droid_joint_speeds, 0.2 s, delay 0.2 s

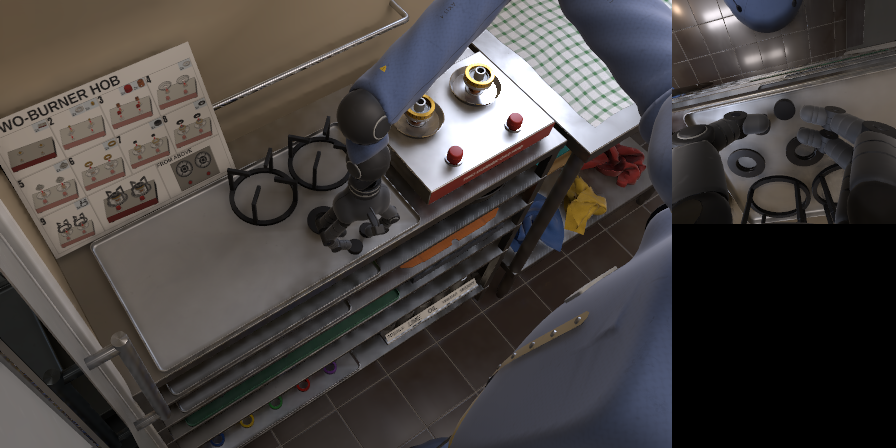R joints 92 32 -117 123 -67 -12 115, 569 -110 47, 0 1 -100, 46 89 1, 35, tips 0 -29 159, 15 28 160, -15 28 160. Torso joints 839. Base. Camera 143 457 1229, 34 -40 -85, -71 -70 4

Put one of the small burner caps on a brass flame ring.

[-0.10, -0.01, -0.03, -0.07, 0.05, -0.08, -0.06, 0.77, 0.000, 0.000, 0.000, 0.000, 0.000, 0.000, 0.000, 0.000, 0.000, 0.000, 0.000, 0.000, 0.00]
